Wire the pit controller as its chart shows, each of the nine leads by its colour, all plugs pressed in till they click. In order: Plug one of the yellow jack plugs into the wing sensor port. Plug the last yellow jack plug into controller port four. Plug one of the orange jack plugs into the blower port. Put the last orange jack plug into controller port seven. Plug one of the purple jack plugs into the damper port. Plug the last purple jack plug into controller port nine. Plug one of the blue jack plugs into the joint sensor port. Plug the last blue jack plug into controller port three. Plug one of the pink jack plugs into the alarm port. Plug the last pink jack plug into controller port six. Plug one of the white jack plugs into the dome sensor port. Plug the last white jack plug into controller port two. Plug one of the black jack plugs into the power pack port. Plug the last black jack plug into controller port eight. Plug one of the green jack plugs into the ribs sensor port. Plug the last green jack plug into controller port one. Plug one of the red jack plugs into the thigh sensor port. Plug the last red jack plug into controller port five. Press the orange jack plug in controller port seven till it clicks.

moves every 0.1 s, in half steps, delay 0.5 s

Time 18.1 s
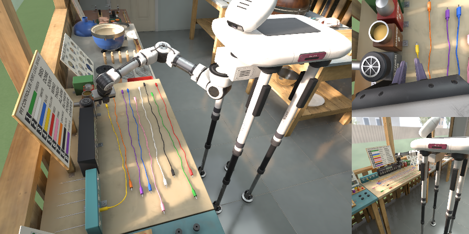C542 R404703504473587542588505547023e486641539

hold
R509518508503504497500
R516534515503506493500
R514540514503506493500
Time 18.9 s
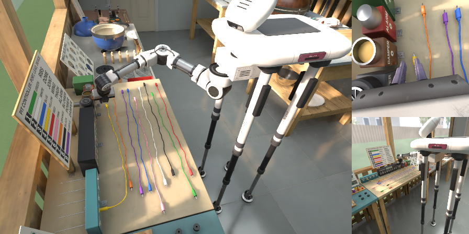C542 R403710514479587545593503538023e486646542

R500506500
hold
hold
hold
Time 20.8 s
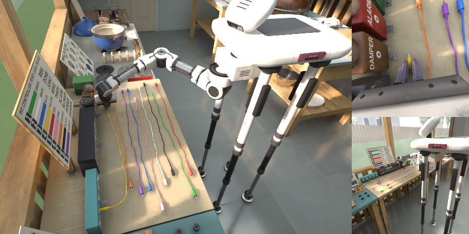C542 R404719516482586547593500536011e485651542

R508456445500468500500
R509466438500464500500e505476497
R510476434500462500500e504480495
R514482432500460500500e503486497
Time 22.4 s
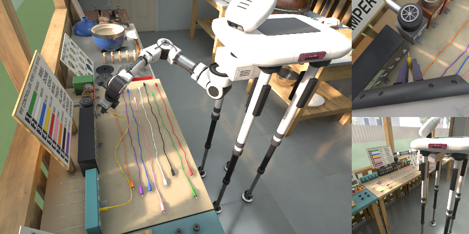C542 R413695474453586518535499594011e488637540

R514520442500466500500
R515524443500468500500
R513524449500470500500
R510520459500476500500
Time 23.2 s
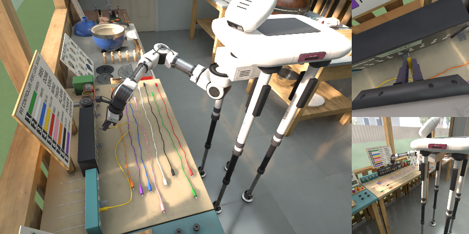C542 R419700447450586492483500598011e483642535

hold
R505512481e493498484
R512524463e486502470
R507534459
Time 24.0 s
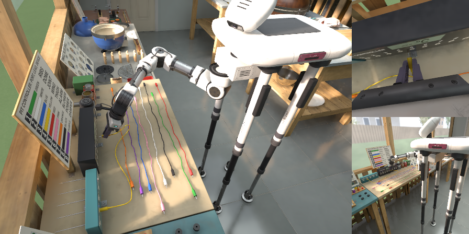C542 R421705439453587485471500596011e481645532

R474500494
R472500493
R471500492e494498482
R472500493
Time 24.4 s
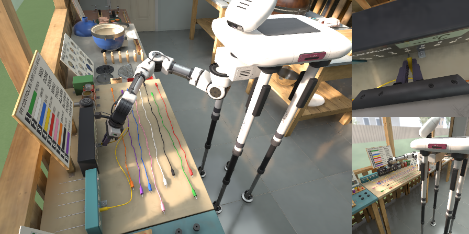C542 R420710433452586485471500596011e478648526

hold
hold
R494500501500500503500
R503500503
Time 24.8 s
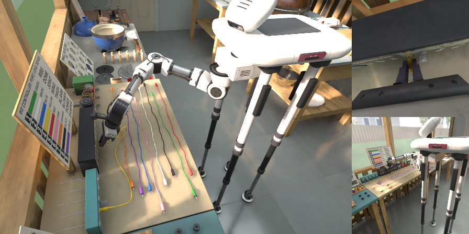C542 R416710432453587486471500596011e477650524

R506500502500498500500
R506500502
hold
hold
R506500502501500498512
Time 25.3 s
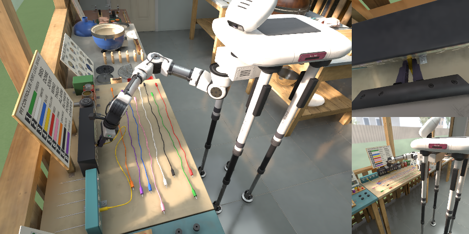C542 R415710431454588486471500596011e477649522

hold
hold
hold
hold
hold
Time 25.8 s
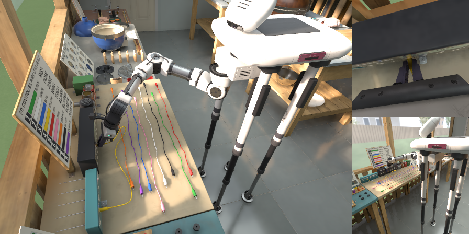C542 R416710431453587486471500596011e477649523

R506490502
R516470505
R527452517500504500500
R532440531500508500500e522458530
R520450555500516500500e527460540
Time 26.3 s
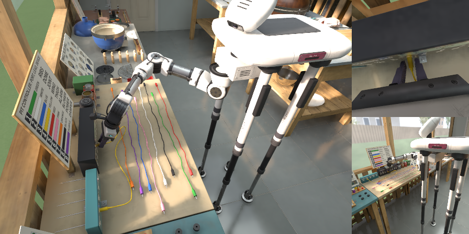C542 R416710432454587486471500596023e477649523

R501470578500528500500e528474545
R486490597500536500500e528486548
R479498602500538500500e528490545
R478500603500538500500e527492543
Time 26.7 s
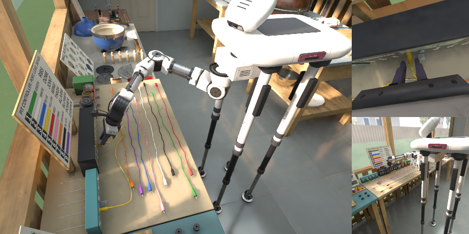C542 R418706433454588486471500596023e478646526

R477500602500538500500e525494539
R478500603500536500500e525494536
R479500602500536500500e525494533
R479500602502538501500e523496529
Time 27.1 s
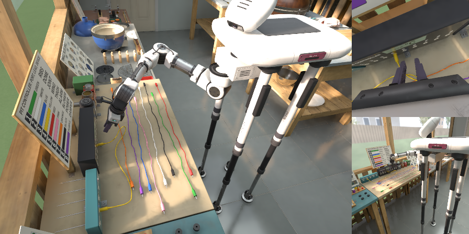C542 R421698446452587493486500599023e484640535

R479500602502538501500e521496525
R479500602500538500500e520498524
R481500603500538500500e520500524
R481500600500538500500e516500518
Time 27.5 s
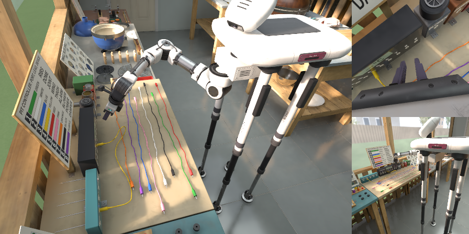C542 R416697470452587507516500599023e489639543

R481500600503538500500e515502517
R481498600503536500500e511498512
R481500603502536501500e508504512
R482500601500538500500e508504509
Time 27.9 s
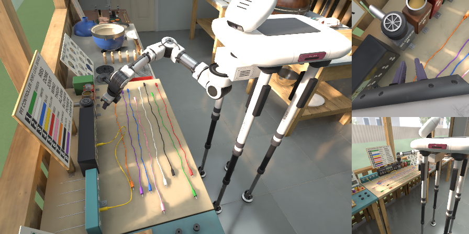C542 R412697488454587519539500592023e494638549

R483506600500538500500e503506505
R482510599502538501500e497512503
R483518597502536501500e493520502
R483528594500534500500e490526500
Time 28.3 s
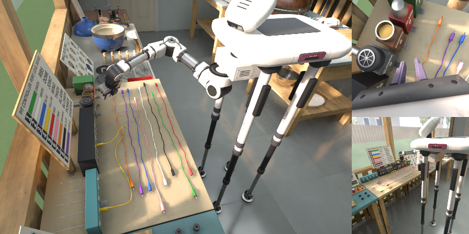C542 R408697512462587532565500576023e497638553

R484536590500532500500e487530497
R488538575502528501500e487524494
R492534555503522500500
R494522533502514501500
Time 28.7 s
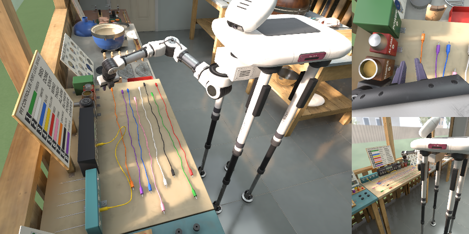C542 R404698533472587541583500556023e498640554

R496510515500506500500
R500502503
hold
hold
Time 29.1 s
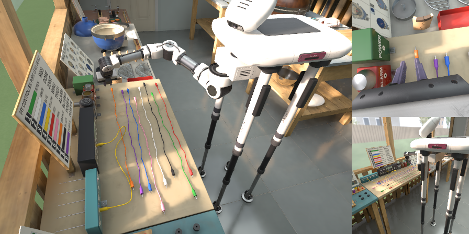C542 R401705552483587546594500535023e496645554

hold
R511516509
R520534516
R520540516
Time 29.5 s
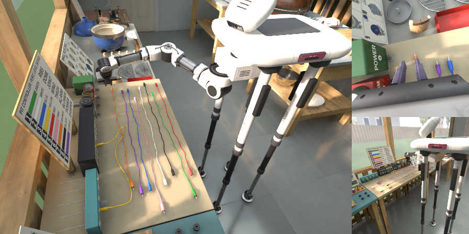C542 R400708556486587548596500529023e494648553

R509536508
R504534501
R502532501
R502520501
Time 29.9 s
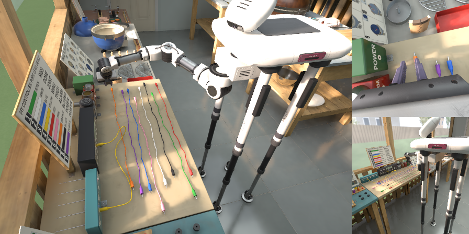C542 R400708556486587548596500529023e495648554

hold
hold
R500498500500498500477
hold
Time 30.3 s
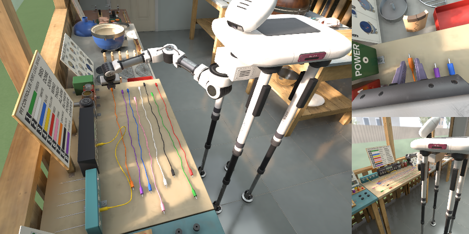C542 R403717559486587548596500529023e497652557

hold
R498500499
hold
hold
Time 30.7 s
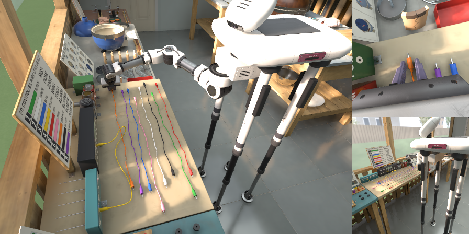C542 R403719559486587548596500529023e497653557

R501498498
R499478494500496500500e503482500
R499454489500490500500e509466502
R498436483500484500500e516460505
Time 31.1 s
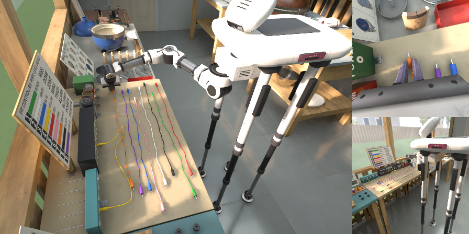C542 R403719559485587548595500530012e497653557

R498432477500478500500e518462507
R497440469500472500500
R496450463500468500500
R496464461500464500500
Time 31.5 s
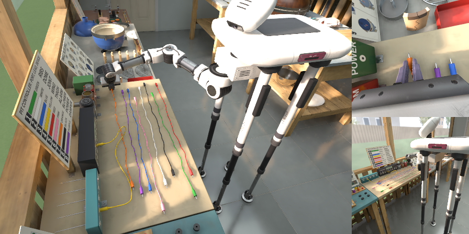C542 R403716558484587548595500532011e497652557

R496474458500462500500
R495482455498460499500e515490510
R495486455498462499500e514492509
R497490459500464500500e514494509
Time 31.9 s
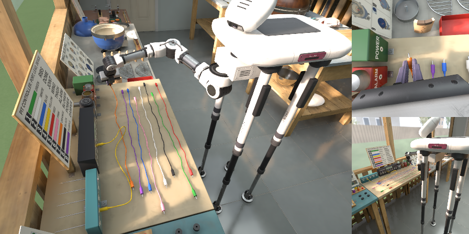C542 R403703553476586544588500548011e500644558

R497496462499466502500e512500510
R499500460500466500500e508506509
R499504460500466500500e507506508
R497506462500468500500
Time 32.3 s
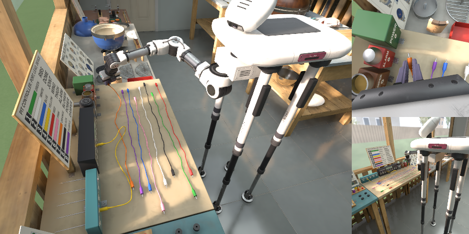C542 R402698544465587536571500570011e504641560

R497508462500468500500
R497508462500466500500
R499510460497466500500
R500508462497468500500
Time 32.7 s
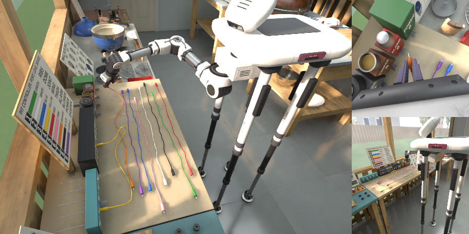C542 R401697535458587526552500586011e506641562

R500508462500468500500e500508503
R499508460500468500500e497508500
R499508460500466500500e499512502
R500508462500466500500e500514503
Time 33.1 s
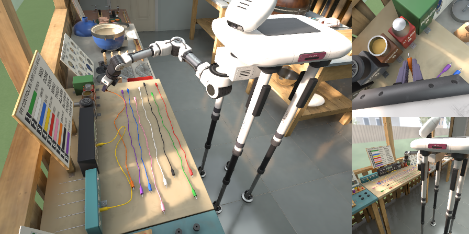C542 R401699527452587515530499595011e507643564

R500508462500468500500
R500508462500468500500
R500508462500468500500
R501506467499472502500
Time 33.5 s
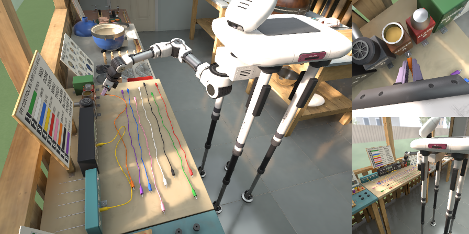C542 R401700520451587505510500600011e507646565

R500504477499480502500
R502504488500490500500
R501502496
hold
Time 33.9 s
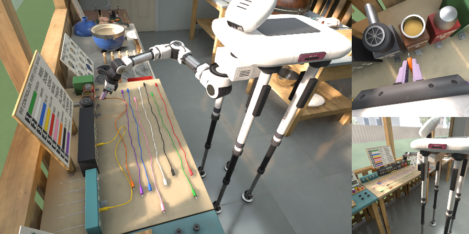C542 R401702512451587493486500599011e506649565

hold
R509510482
R516522464e494498495
R511532460
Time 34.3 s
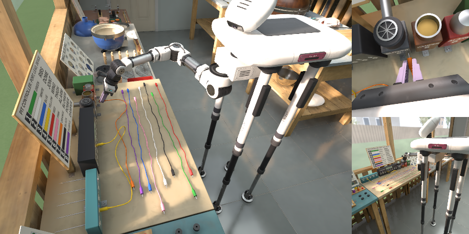C542 R401703507452587486471500596011e505652565

R500532469
R488522480
R479508488
R475500493
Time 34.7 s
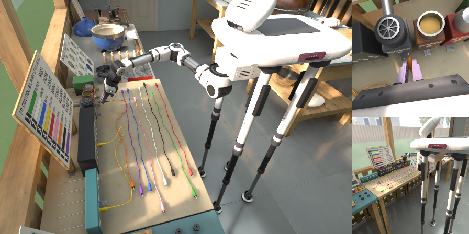C542 R402705504452587486471500596011e505652564

R474498491
R471498492
R471500492e480500481
R472500493e487498487
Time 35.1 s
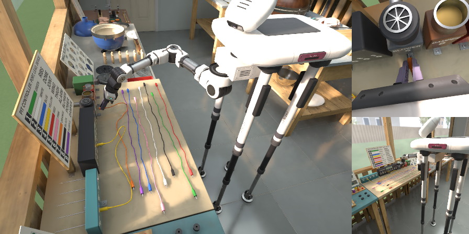C542 R401710499452587486471500596011e502654562

hold
hold
hold
R496502499500498503500
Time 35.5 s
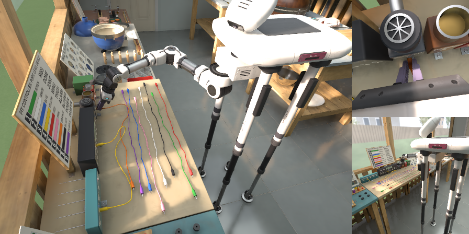C542 R398710498454588486471500596011e498655559

R503500503499500502500
R506500502500500500500
R504500501
hold
hold
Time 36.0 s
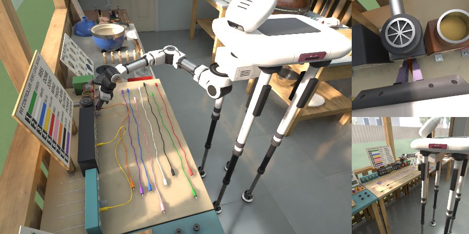C542 R397710497454588486471500596011e497654557

R504500501501500498512
hold
hold
R504500501498500499500
hold
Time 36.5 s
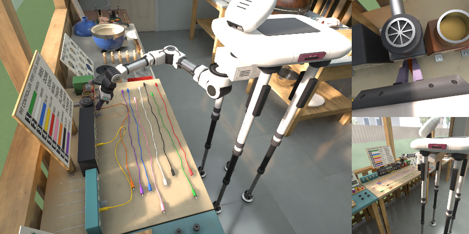C542 R397710497453587486471500596011e497654558

hold
R507490503
R518470507
R532450502500496500500
R546440491500492500500e527462517
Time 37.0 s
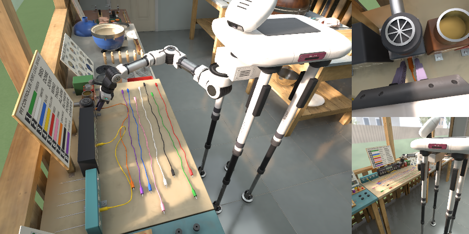C542 R397710497454588486471500596023e498654558

R552450465500482500500e520468511
R550472432500472500500e503486500
R543490409500464500500e486502489
R542498400500462500500e478506482
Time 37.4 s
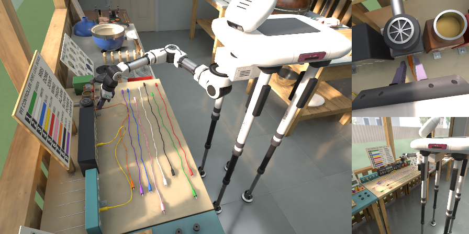C542 R400706498454588486471500596023e499653559

R542500400500462500500e477510481
R544500402500462500500e473508476
R544500402500460500500e472510475
R542500403500462500500e468510469
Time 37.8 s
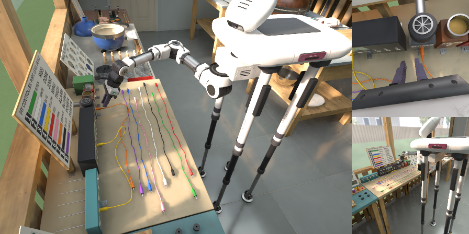C542 R410697488456587479457500590023e503648562

R545500403498462499500e466510465
R545500403498462499500e466510462
R542498403499462502500e464514458
R542500403499462502500e462512451
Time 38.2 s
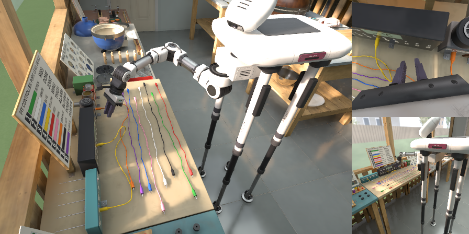C542 R419697468463587468434500575023e498649557

R544500404500462500500e462510446
R546500406498462499500e463510441
R546500406498462499500e464516440
R544500404500462500500e463516431
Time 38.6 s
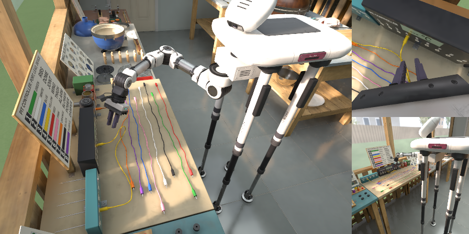C542 R428697447474587459416500554023e491651550

R544500404499462502500e465514428
R544504404499462502500e470512426
R544510407500462500500e472514420
R543518409498462499500e474522417
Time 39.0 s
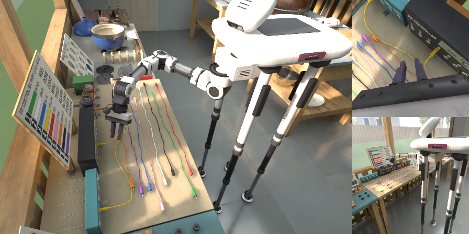C542 R438697427486587453404500529023e483653539

R542528413498464499500e479528418
R541538417500466500500e485530423
R534542430499472502500e490526436
R524536448499480502500
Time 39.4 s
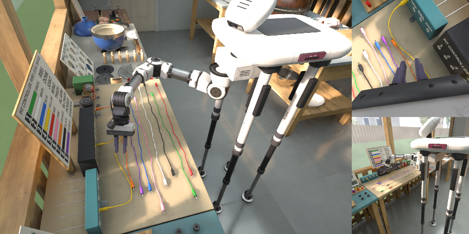C542 R446697410497587451400500505023e476656524

R515524469500488500500
hold
hold
hold
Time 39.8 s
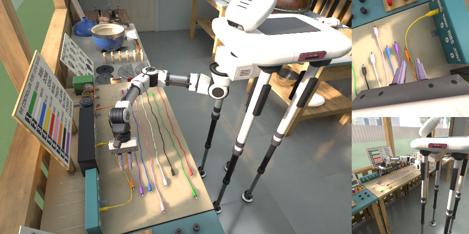C542 R456704390513587452403500475023e472661507

hold
R507516501500498500496
R513532503502498501500
R513538503
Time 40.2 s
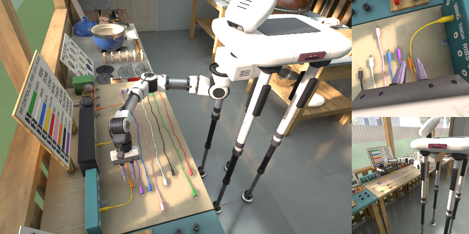C542 R459709384516587453405500468023e471664499

R507532501
R503530500e500510497
R500526500e500506497
R500516500
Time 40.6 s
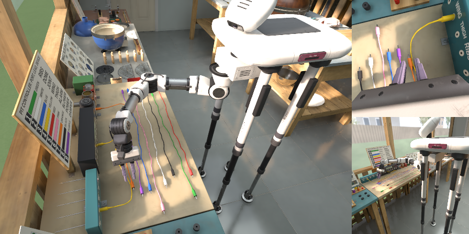C542 R460711384516587453406500467023e471665499

hold
hold
hold
R500502500
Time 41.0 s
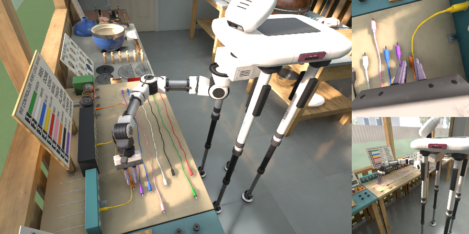C542 R461717384516587454405500467019e471668500

R500504500500500500481
hold
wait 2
R500496500
R496478505500502500500
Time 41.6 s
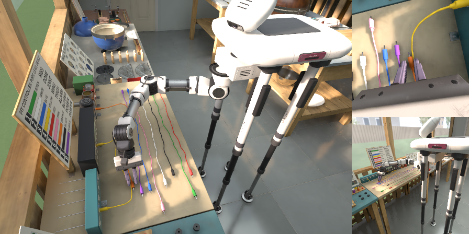C542 R461719384516587454405500467019e471669500

R494456511500506500500
R490440515500512500500
R485434521500516500500
R478440531501522498500e505454535
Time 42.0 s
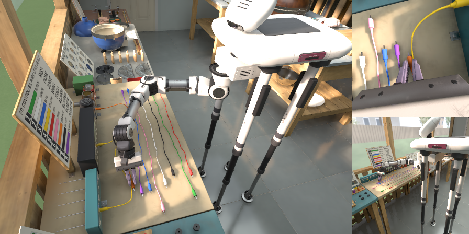C542 R461719384516587454405500467011e471669500

R473450540500528500500
R469464547500534500500
R467474550500538500500
R466482552500538500500
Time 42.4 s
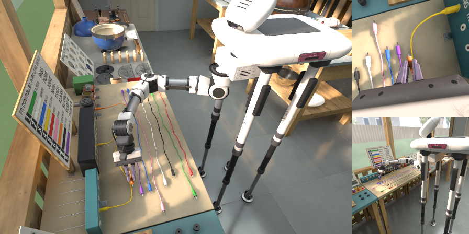C542 R460713386515587453405500470011e471666502

R466484552500538500500e515470548
R464486553500538500500e516470547
R466488555500538500500e518472545
R466492555500538500500e517478539
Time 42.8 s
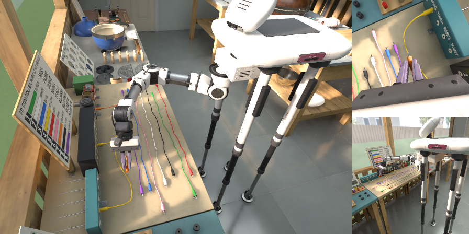C542 R454701394504587451400500491011e473657510

R464494553500538500500e518478538
R466498555500538500500e518480535
R466500555500538500500e518480532
R466500555500538500500e517480529
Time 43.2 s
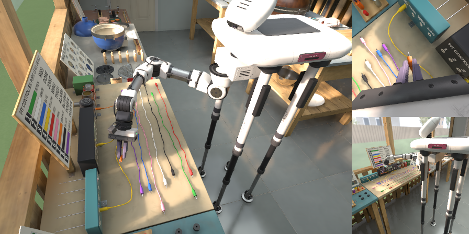C542 R447697405491587452402500519011e476652520

R466500555500540500500e517482527
R467500556500540500500e517482524
R467502556500538500500e517482524
R467506553500536500500e513486519
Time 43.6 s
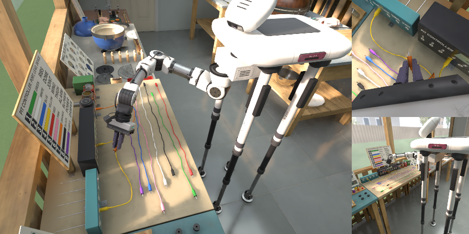C542 R440696416478587456411500545011e479647529

R467512553500536500500e511488514
R471516551500534500500
R474518548502532501500
R475522547500532500500
